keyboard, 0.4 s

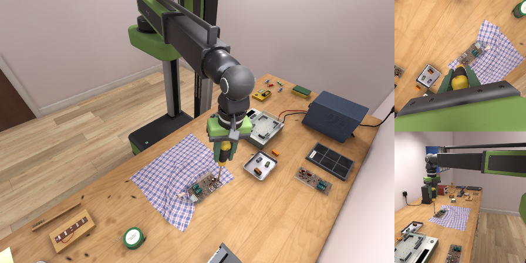R 92 469 367, 0 100 0, -99 0 -15, 33. Camera 646, 2 70 71, 100 -3 0

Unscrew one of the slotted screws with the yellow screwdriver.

> w2 e32 x33
